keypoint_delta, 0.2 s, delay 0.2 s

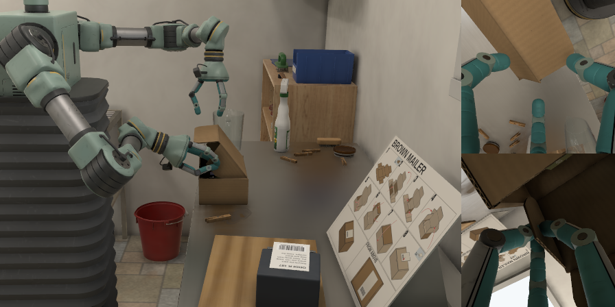R -36 485 1451, 92 38 10, 30 -83 48, 0, tips 0 -6 145, 8 5 146, -5 2 145. L -48 371 1624, -1 99 -16, -100 -1 1, 72, tips 0 44 146, 38 -22 147, -39 -22 146. Base. Camera 1487, 1 30 95, 100 -2 0

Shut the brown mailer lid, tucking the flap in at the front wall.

R502501499487534481510469520t500526480i465480466m533482468 L543537410457478531443516541t500500500i500500500m500500500 B500500500
